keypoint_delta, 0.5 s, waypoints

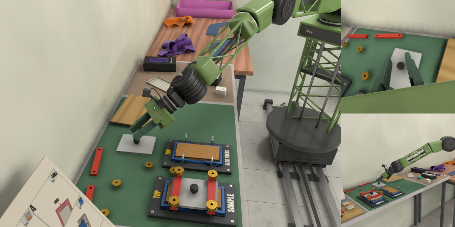R -121 602 748, -76 58 -31, -38 0 93, 32. Base. Camera 1470, 0 57 82, 100 0 0

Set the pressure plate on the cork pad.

R499527500500501500500501500 B500500500
